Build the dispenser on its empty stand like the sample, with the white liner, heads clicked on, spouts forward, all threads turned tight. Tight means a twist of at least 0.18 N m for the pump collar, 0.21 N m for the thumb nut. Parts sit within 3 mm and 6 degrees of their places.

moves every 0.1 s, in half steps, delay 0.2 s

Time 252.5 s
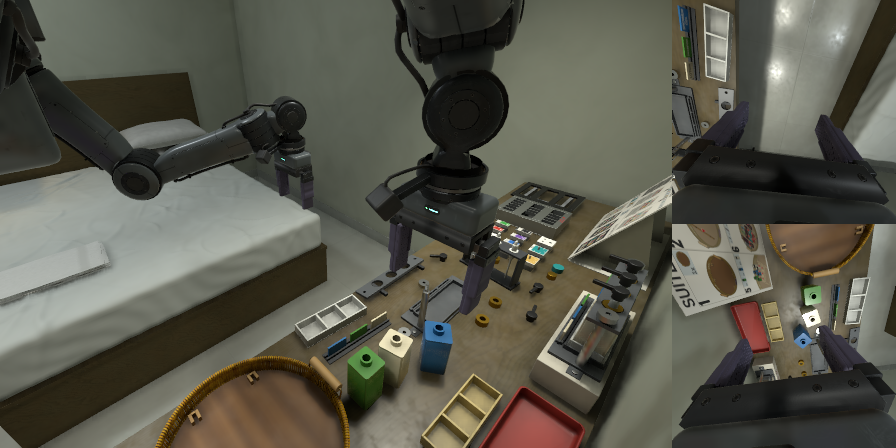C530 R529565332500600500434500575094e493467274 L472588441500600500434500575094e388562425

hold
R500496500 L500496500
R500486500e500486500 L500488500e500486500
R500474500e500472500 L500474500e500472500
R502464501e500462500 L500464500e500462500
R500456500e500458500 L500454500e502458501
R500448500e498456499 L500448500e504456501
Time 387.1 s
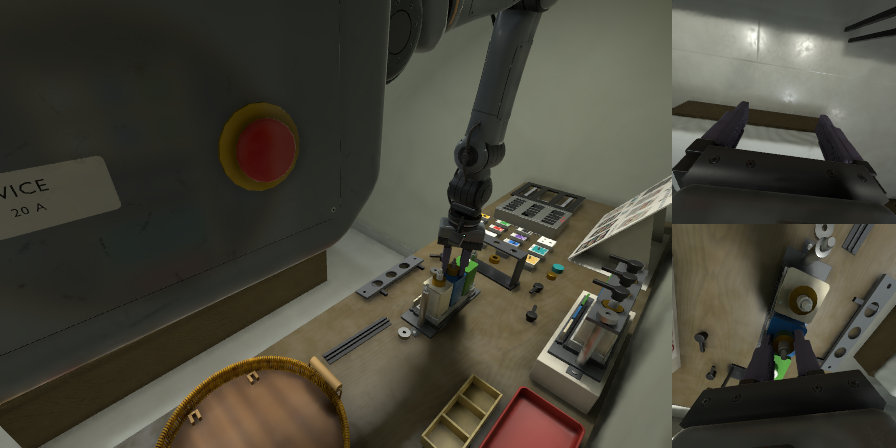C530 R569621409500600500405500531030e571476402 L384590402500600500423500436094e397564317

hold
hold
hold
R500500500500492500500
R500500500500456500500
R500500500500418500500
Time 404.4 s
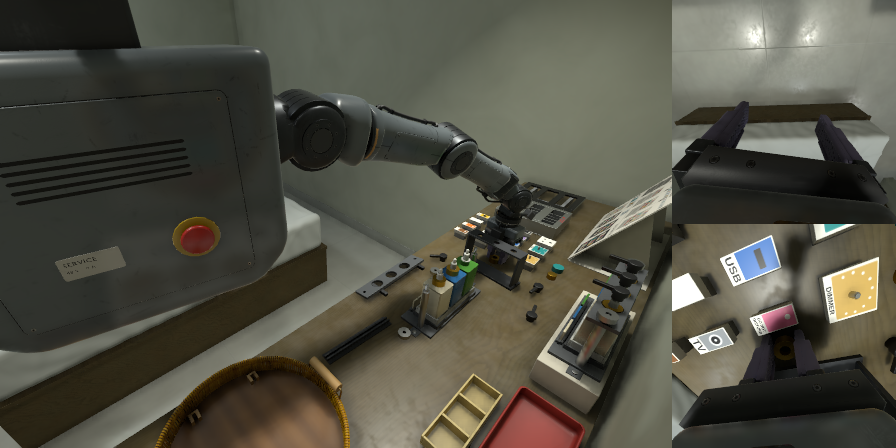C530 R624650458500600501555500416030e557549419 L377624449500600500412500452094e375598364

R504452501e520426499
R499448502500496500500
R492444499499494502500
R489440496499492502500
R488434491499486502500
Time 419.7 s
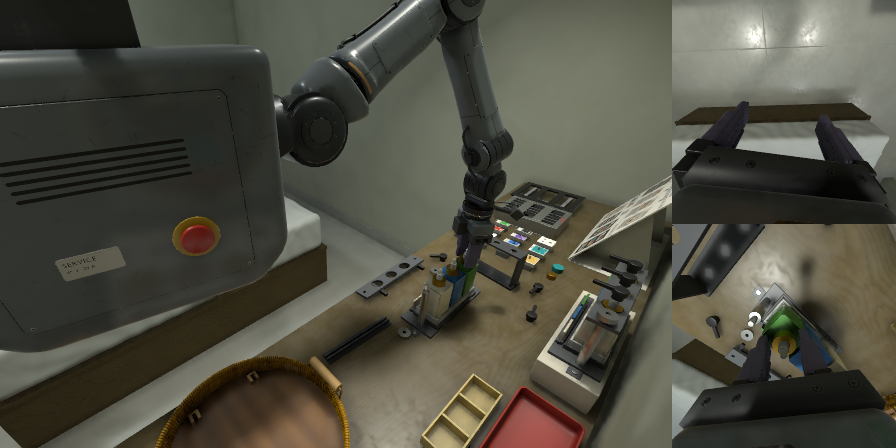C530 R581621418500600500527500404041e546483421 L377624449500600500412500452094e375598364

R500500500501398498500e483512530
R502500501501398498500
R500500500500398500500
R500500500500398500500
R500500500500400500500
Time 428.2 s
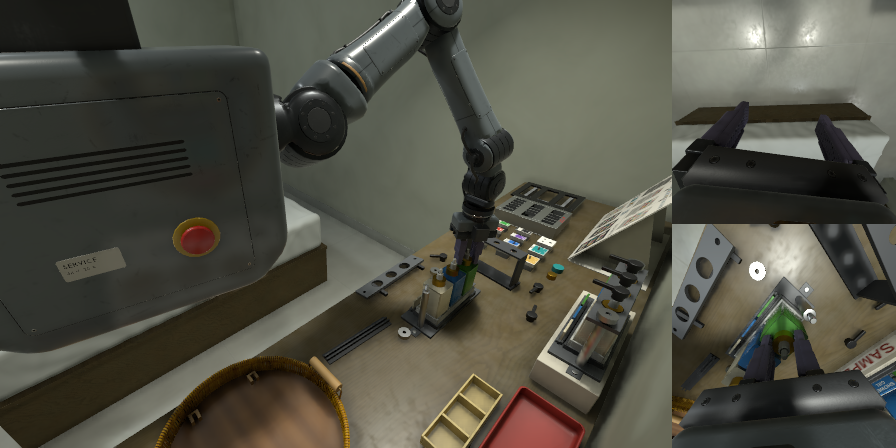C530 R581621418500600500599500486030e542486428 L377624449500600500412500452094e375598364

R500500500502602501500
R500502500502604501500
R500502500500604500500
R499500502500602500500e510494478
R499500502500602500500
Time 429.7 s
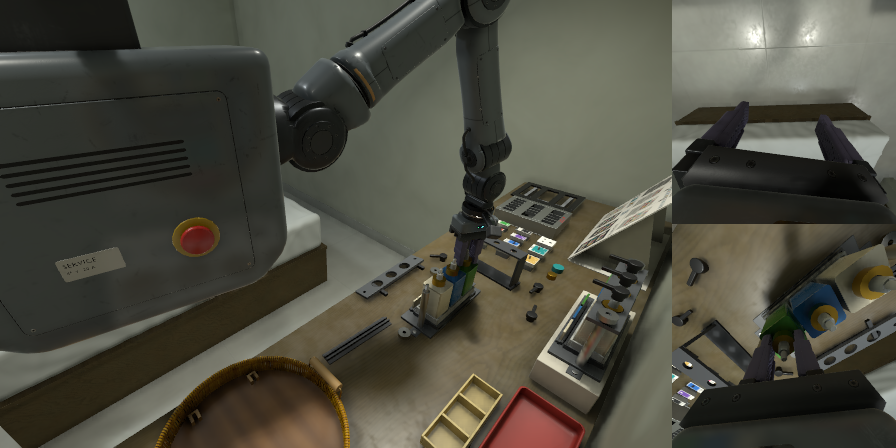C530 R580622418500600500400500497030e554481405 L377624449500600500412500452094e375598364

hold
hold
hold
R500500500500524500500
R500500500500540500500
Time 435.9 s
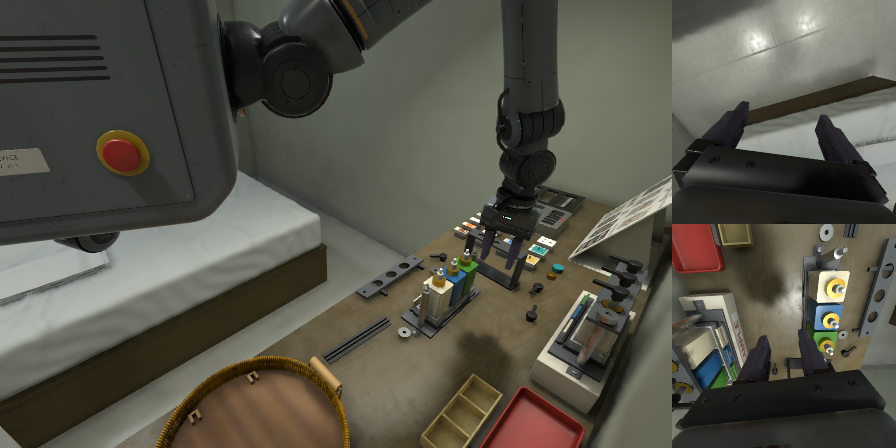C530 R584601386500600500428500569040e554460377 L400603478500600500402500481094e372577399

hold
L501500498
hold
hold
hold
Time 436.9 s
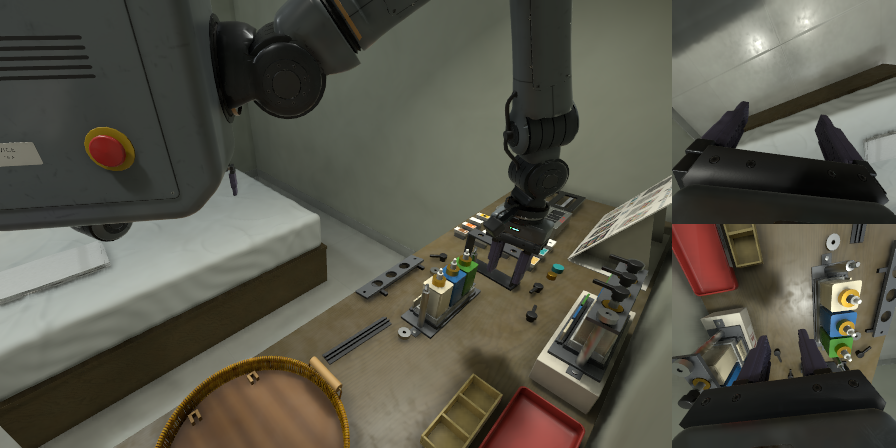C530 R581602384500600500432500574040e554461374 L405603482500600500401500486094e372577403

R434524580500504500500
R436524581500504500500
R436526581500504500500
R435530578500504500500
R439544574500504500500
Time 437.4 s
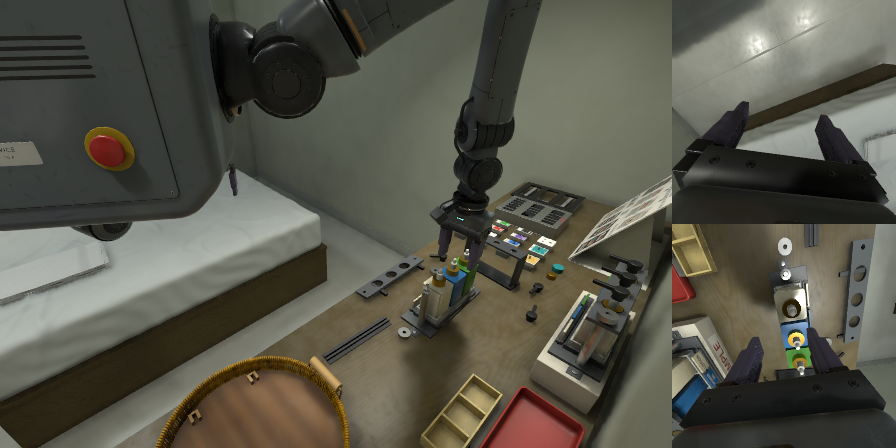C530 R562609407500600500435500576062e559469379 L405603482500600500401500486094e372577403

R446560566500504500500
R453572559
R457578554500502500500
R457582553500502500500
R458580551
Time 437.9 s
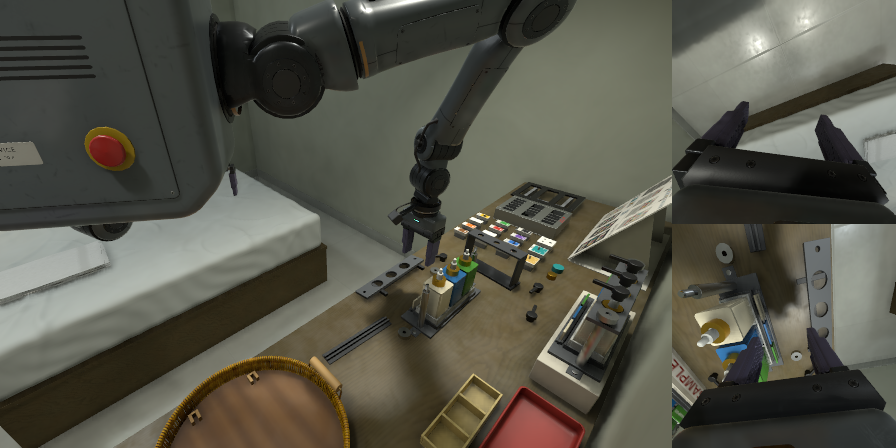C530 R547626425500600500438500578062e565494388 L405603482500600500401500486094e372577403

R463572544503502499500
R473558533
R487532519500502500500
hold
hold
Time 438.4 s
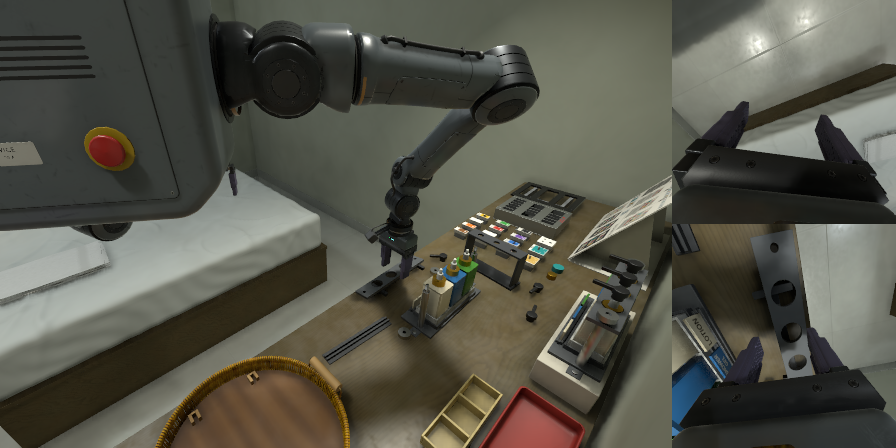C530 R539643435500600500439500579062e564517393 L405603482500600500401500486094e372577403

R501500498
hold
hold
R499504504500496500500
R497508508500494500500
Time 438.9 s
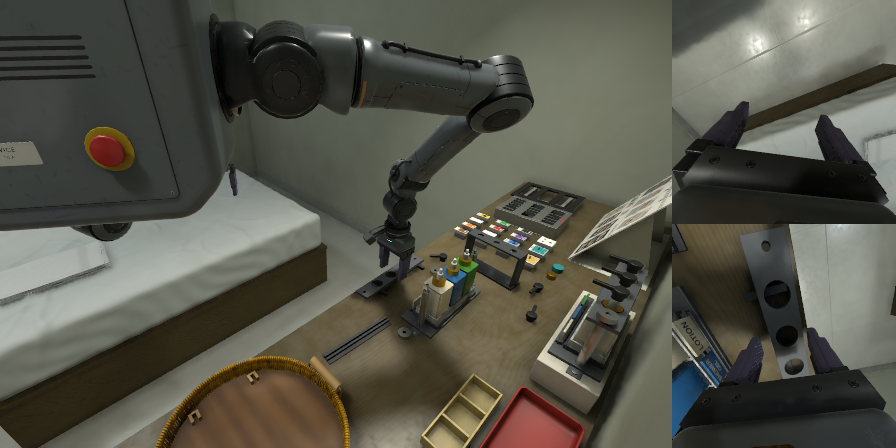C530 R539644436500600500439500579062e564517393 L405603482500600500401500486094e372577403

R497516508500496500500
R499524504
R498522499
R501514498
hold
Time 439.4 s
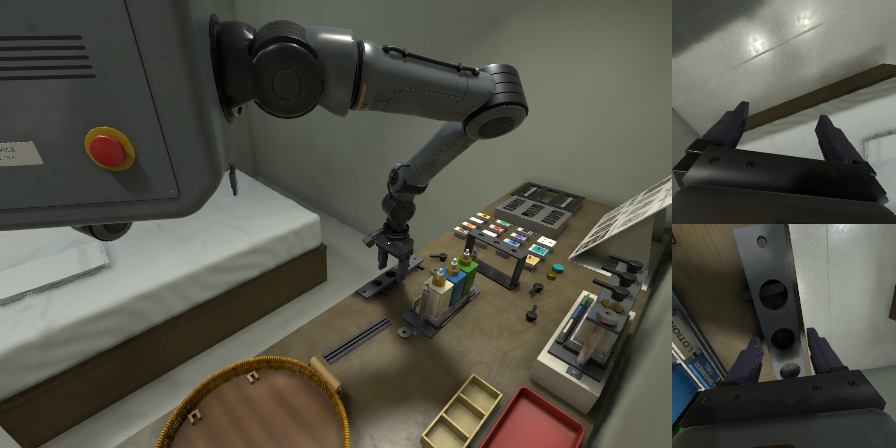C530 R538648437500600500437500578062e563522394 L405603482500600500401500486094e372577403

hold
R500500500500500500460
R500500500500500500460
R500500500500500500460
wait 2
R500500500500500500460
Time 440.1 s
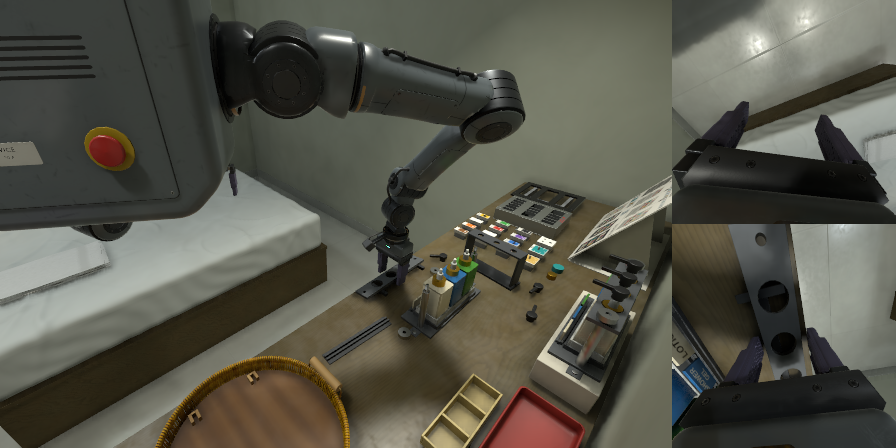C530 R538649437500600500437500578054e563523394 L405603482500600500401500486094e372577403

R500500500500500500490
R500500500500500500490
R500500500500500500490
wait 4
R507474494
R515446488
R527426480500498500500
R534418470
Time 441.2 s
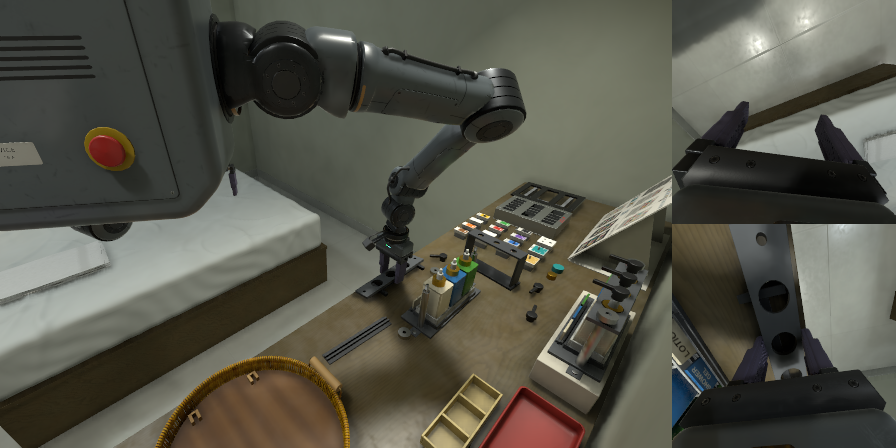C530 R539643435500600500437500578048e564517393 L405603482500600500401500486094e372577403

R538416465
R538416465500498500500
R540416466
R540418466
R540418466
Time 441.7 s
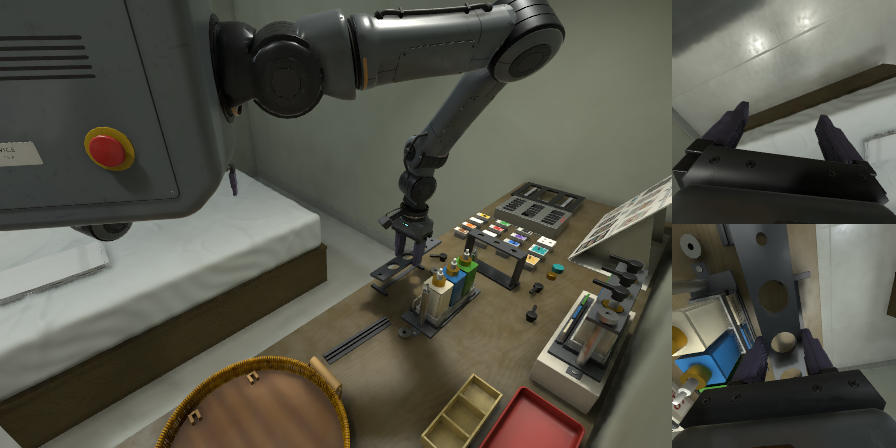C530 R549622427500600501436500576048e564488387 L405603482500600500401500487094e372577403

R541418464500498500500
R544424461
R547436458
R553462453500498500500
R553494453
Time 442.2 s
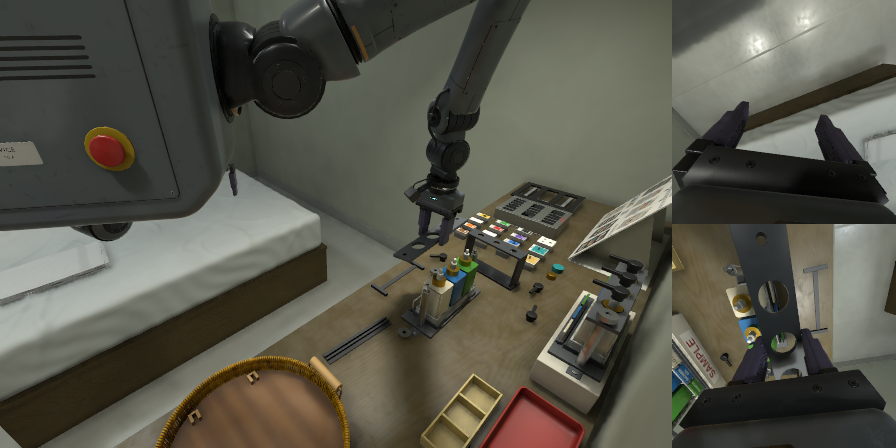C530 R560600417500600501435500576048e556464377 L405603482500600500401500486094e372577403

R535540468
R513576488
R500582500
R499566502
R502534501
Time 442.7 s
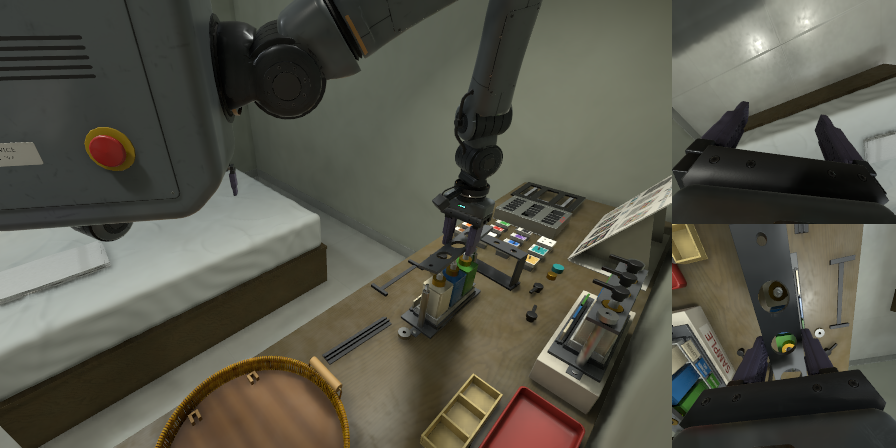C530 R569611409500600501434499575048e560472379 L405603482500600500401500486094e372577403

hold
R500498500
hold
R500500500
R500502500
R500504500499498502500
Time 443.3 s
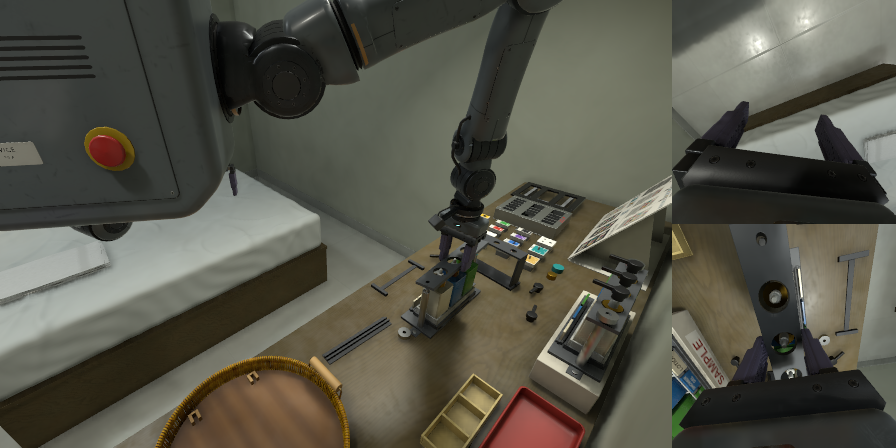C530 R569615409500600501434500575048e561476380 L405603482500600500401500486094e372577403

R500508500
R502514501
R503518499
R501518498
R500516500
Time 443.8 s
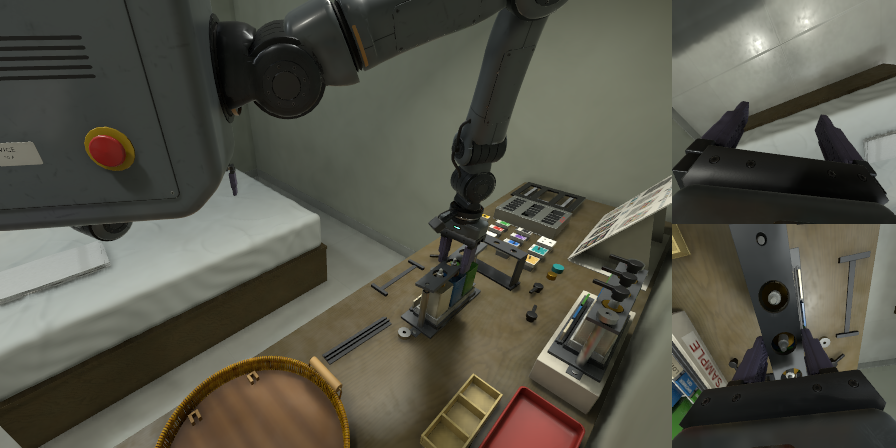C530 R569618409499600500434499575048e562479381 L405603482500600500401500486094e372577403

R500514500
R500508500501498498500
hold
hold
R500504500501500498512
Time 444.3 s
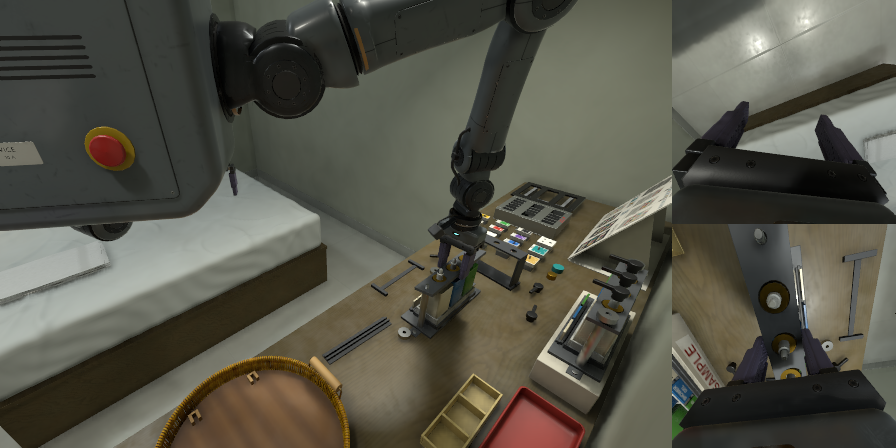C530 R569621409499600500434499575048e563481382 L405603482500600500401500486094e372577403

hold
hold
hold
hold
hold
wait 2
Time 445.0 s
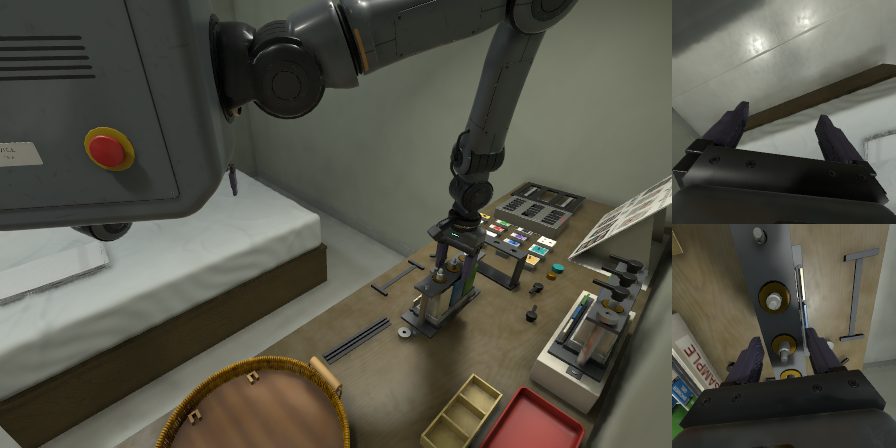C530 R569622409500600501434500575060e563481382 L405603482500600500401500486094e372577403

R500470500500498500500
R496440499499492502481
R492428493497474501500
R482434485497454503500
R474454478494440504500
R471476474492432504500
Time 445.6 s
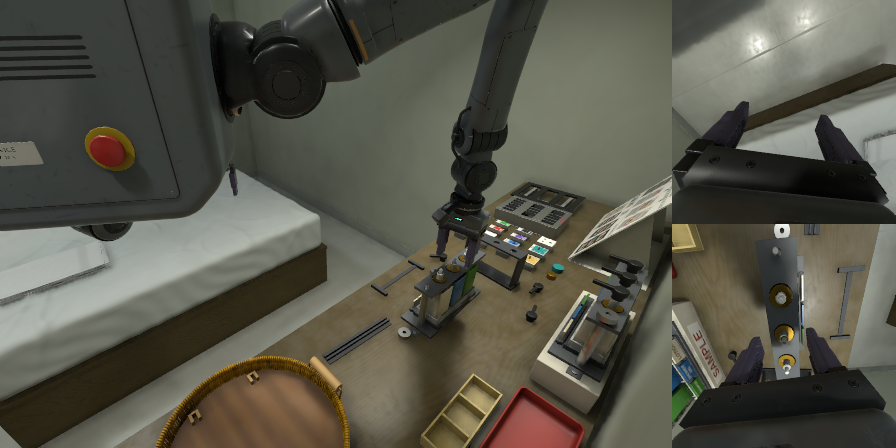C530 R567608407499600499420500560060e558468379 L405603482500600500401500486094e372577403

R473490475493430502500
R475498476493430502500
R473502475493430502500
R474502478494428500500
R475504476494430498500
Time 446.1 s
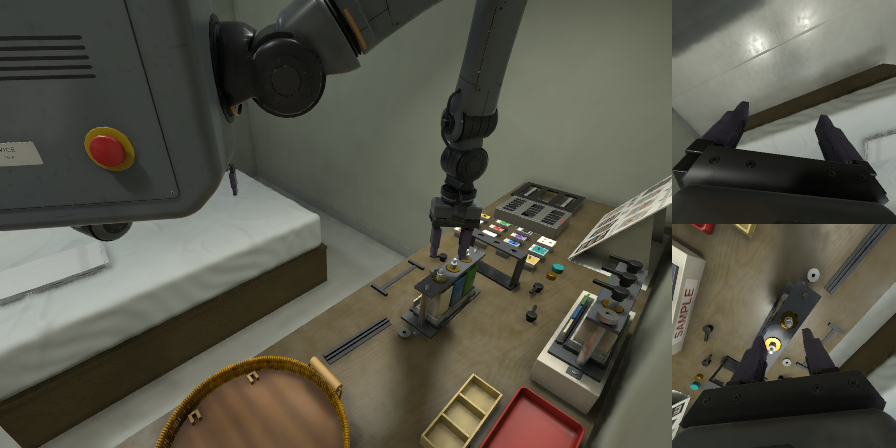C530 R560604400500600492400500497041e555463382 L405603482500600500401500486094e372577403

R475504476492430497500
R474504478492430497500
R476504478495430496500
R476506478495430496500
R476508478496428494500
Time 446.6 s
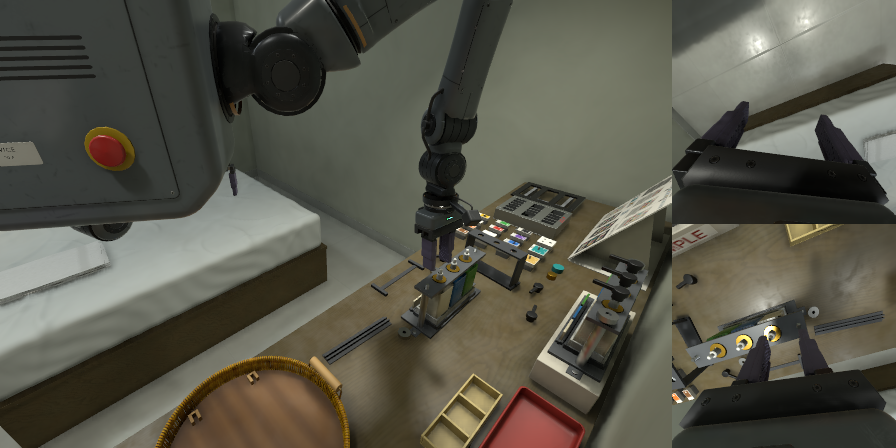C530 R552606393511599490429500430041e554463387 L405603482500600500401500486094e372577403

R476512478496428494500
R475518480496430492500
R475522480498430493500
R473526482500430494500
R475528482500428494500
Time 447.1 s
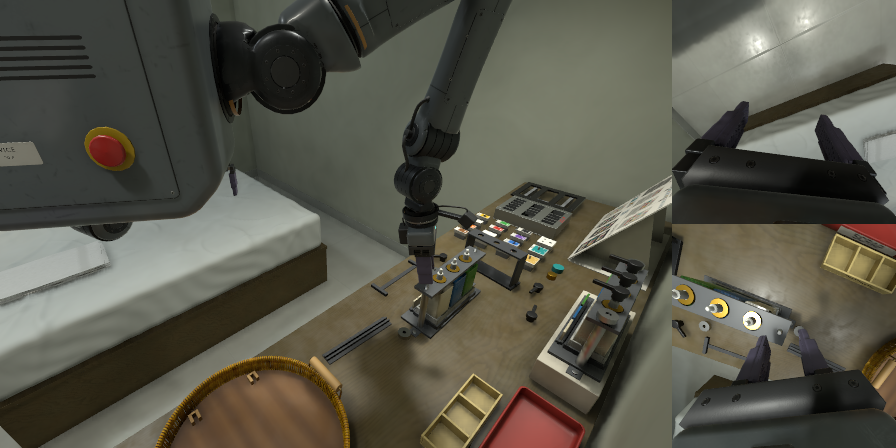C530 R545610387522598498490500401041e557469389 L405603482500600500401500486094e372577403

R475532482500430494500
R480552486502444494500
R484576490502458494500
R489592494501472496500
R494596498501484498500
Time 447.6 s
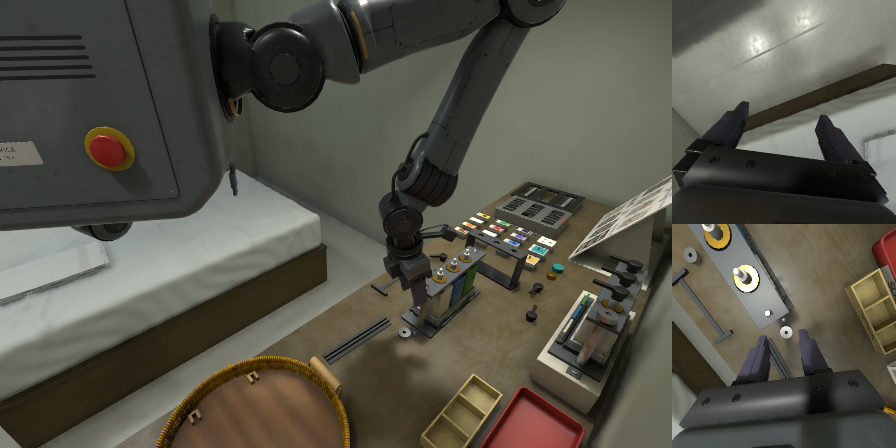C530 R539626384525596511541500409041e564489388 L405603482500600500401500486094e372577403

R496586499500492500500
R496568499500496500500
R497538501
hold
hold
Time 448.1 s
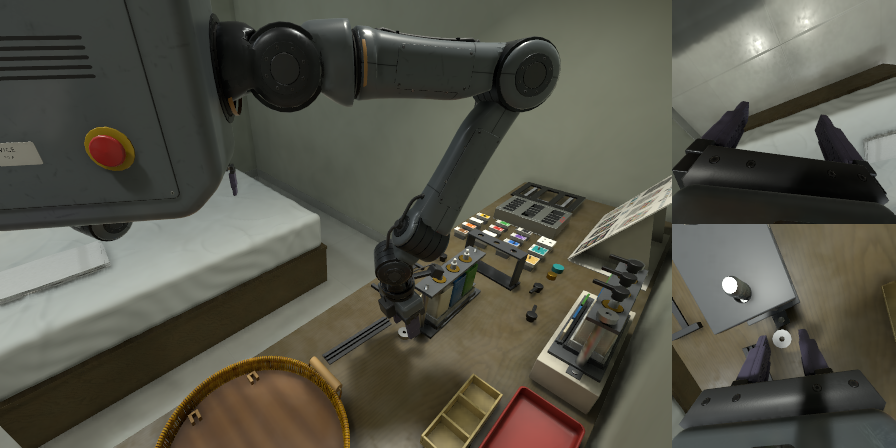C530 R539643383524596513547500412041e566511386 L405603482500600500401500486094e372577403

hold
R499502504500496500500
R499508508
R500520506500498500500
R499530502
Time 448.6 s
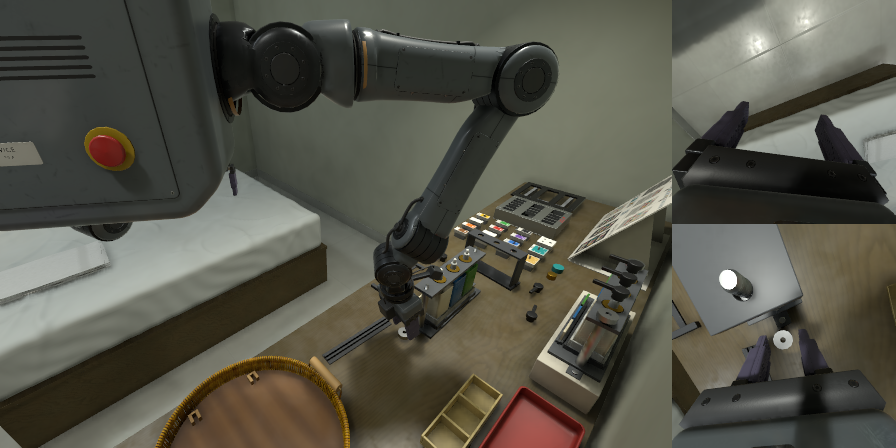C530 R538645384524596513548500412041e566511386 L405603482500600500401500486094e372577403

R498526499
R501514498
hold
hold
R500500500500500500460
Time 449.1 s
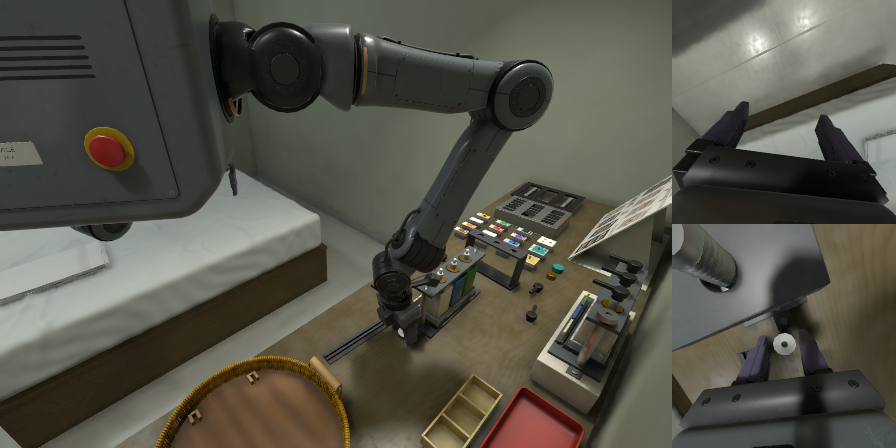C530 R539649384524596513548500413041e565516386 L405603482500600500401500486094e372577403

hold
hold
hold
hold
hold
hold
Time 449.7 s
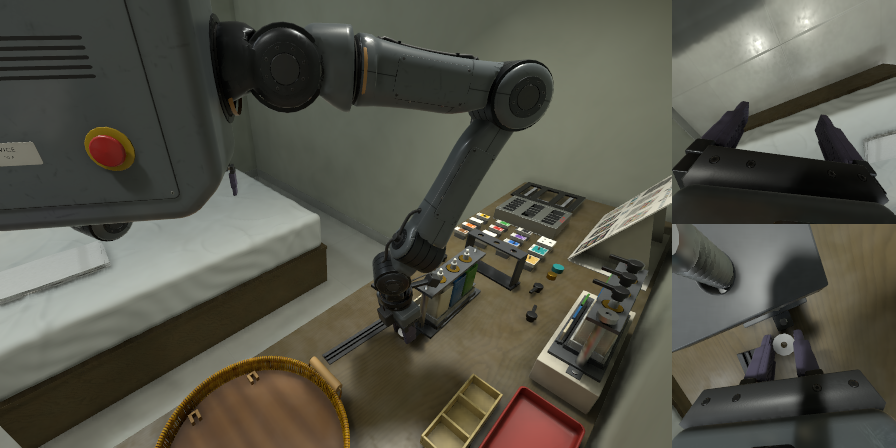C530 R538649384524596513548500413028e565516386 L405603482500600500401500486094e372577403

hold
R500472500500496500500
R502440501500490500500
R505416504500482500500
R505404504502476501500
R505400504502472501500
R506404507500468500500
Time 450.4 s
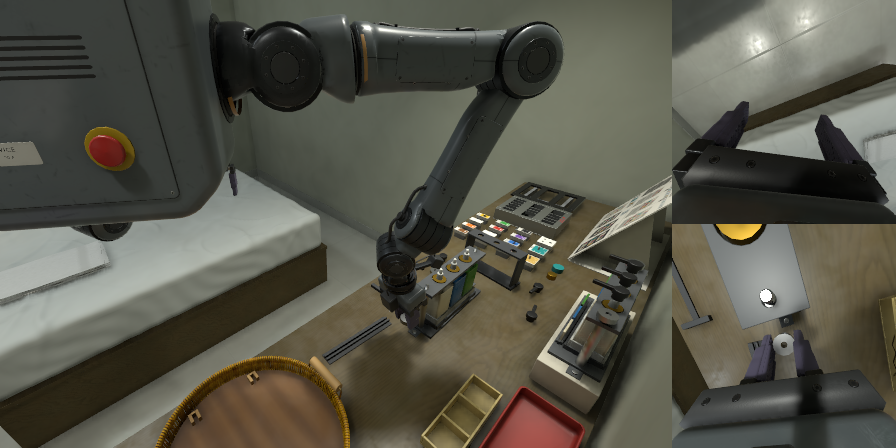C530 R539629385522596517561500421028e566500387 L405603482500600500401500487094e372577403

R507422509500460500500
R510442508500450500500
R510462508502440501500
R512478509500432500500
R511488510500428500500
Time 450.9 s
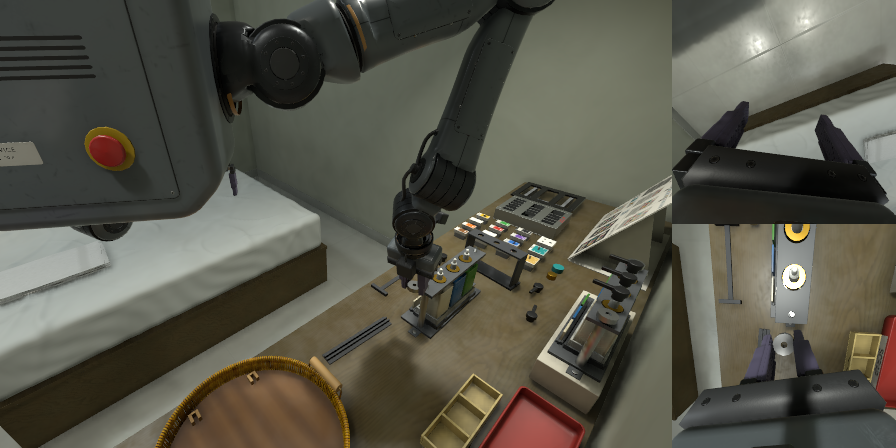C530 R542612387512596525591500458028e561479392 L405603482500600500401500486094e372577403

R512490509500428500500
R512490507500428500500
R512492509500430500500
R512492507500430500500
R511490506500428500500
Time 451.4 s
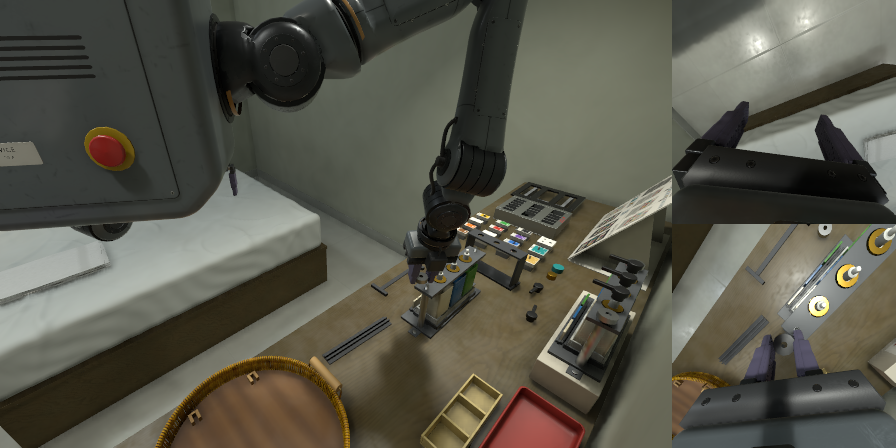C530 R545610389495596527598500519028e558473395 L405603482500600500401500486094e372577403

R511490504500428500500
R513492505500430500500
R513492505500430500500
R511492504500434500500
R508496503500460500500
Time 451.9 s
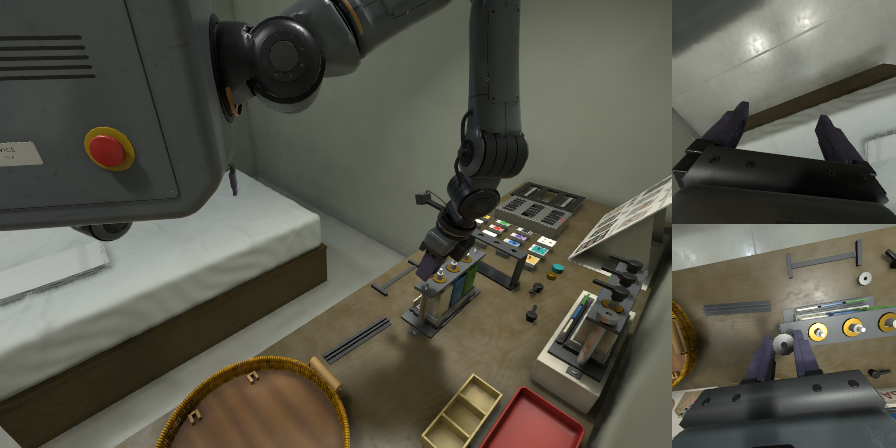C530 R548607391479596518564499577028e554468400 L405603482500600500401500486094e372577403

hold
R501500498500498500500
hold
R500500500
R499502502
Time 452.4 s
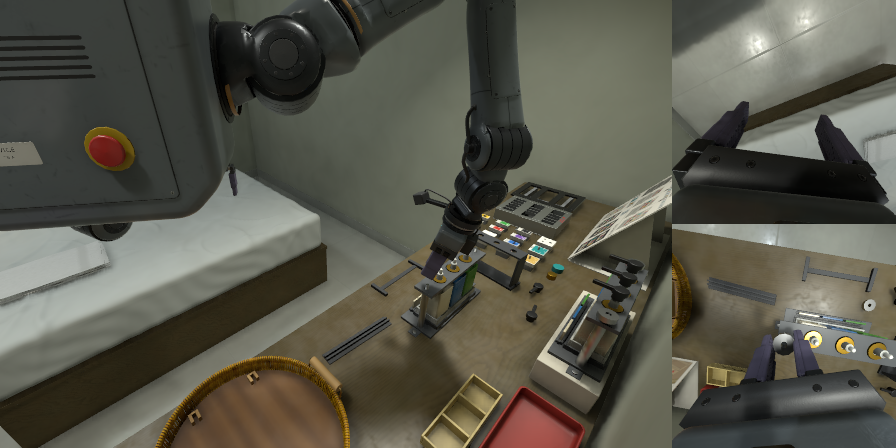C530 R549607391476596514548499588028e553468402 L405603482500600500401500486094e372577403

R497518501
R497532501
R498532499
R500526500
R500520500
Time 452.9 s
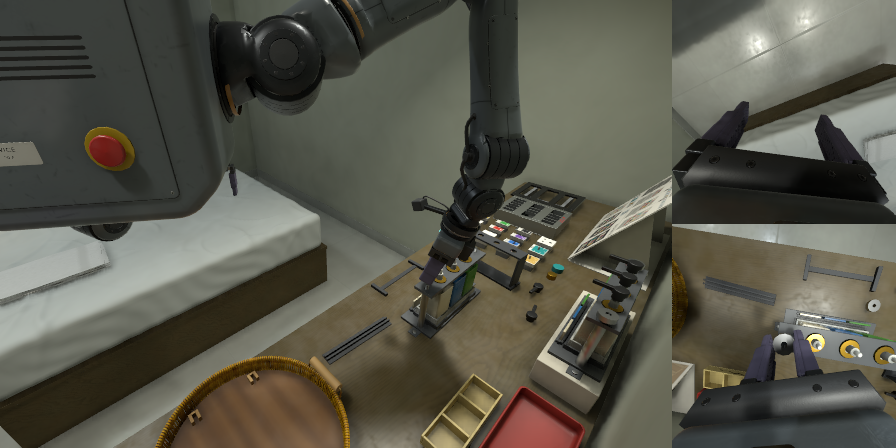C530 R548613391476596514548499588028e556473401 L405603482500600500401500486094e372577403

R500514500
R500512500
R502510501
hold
hold
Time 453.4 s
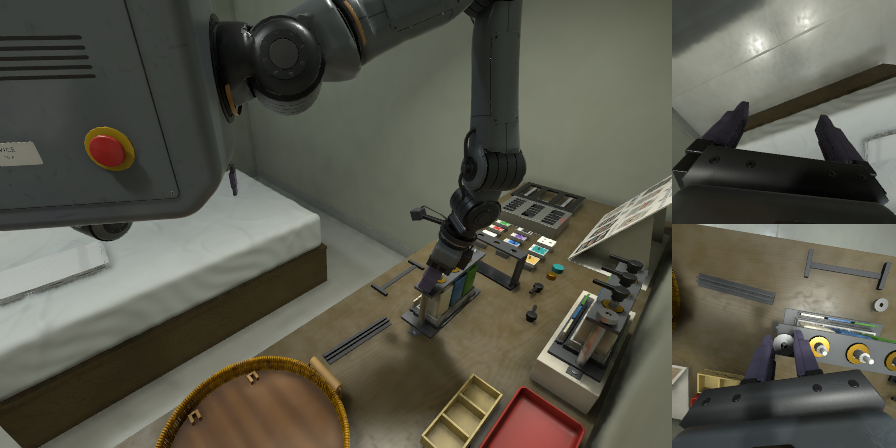C530 R548616391476596514549500587028e558476400 L405603482500600500401500486094e372577403

R500504500500522500500
R502504501500544500500
R502504501498550499500
R502504501498550499500
R502504501500552500500
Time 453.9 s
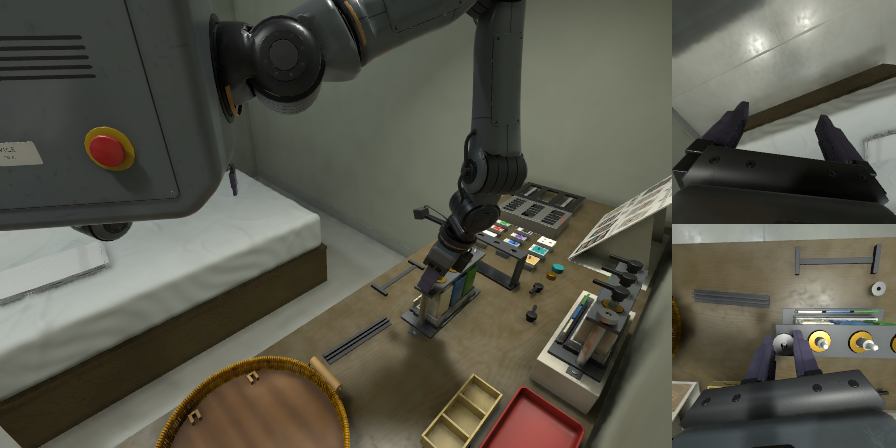C530 R549616391481596520573500569027e559477398 L405603482500600500401500486094e372577403

R502504501500552500500
R502502501500552500500
R502502501500548500500
R500502500500530500500
hold
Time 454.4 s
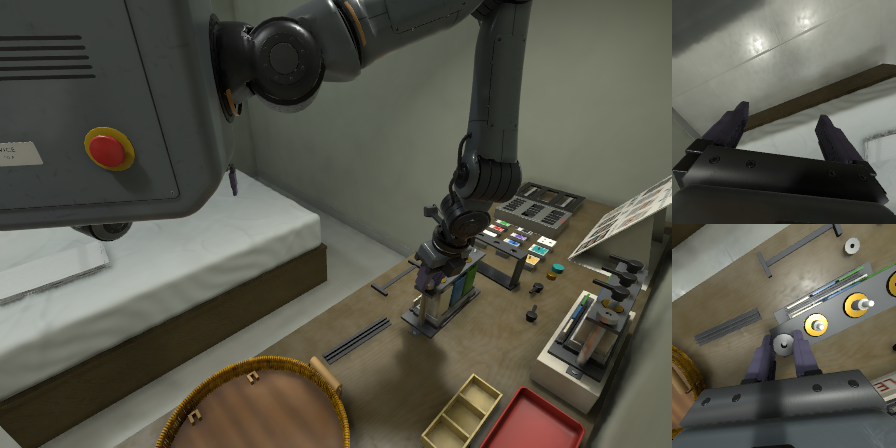C530 R549616391491596527595500532027e560478395 L405603482500600500401500486094e372577403

R500502500
hold
R500504500500502500512
hold
hold
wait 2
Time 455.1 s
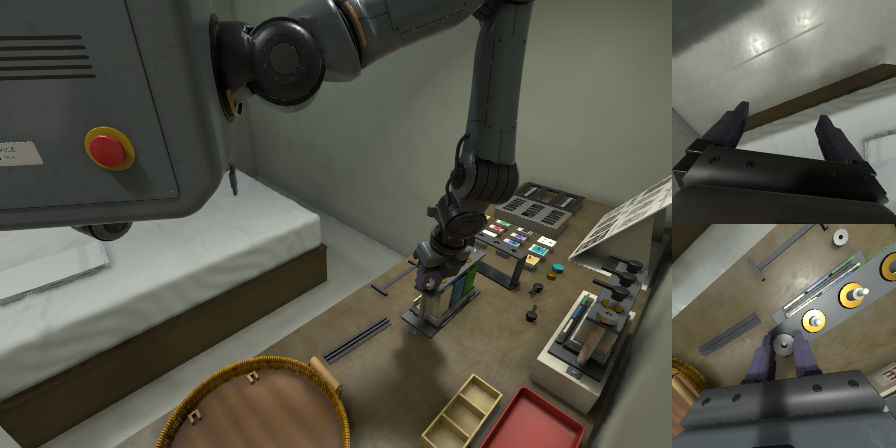C530 R549616391492596527596500527027e560478394 L405603482500600500401500486094e372577403

hold
R500498500498500499500
R500500500491500497500
R500500500481500495500
R501500498477500494500
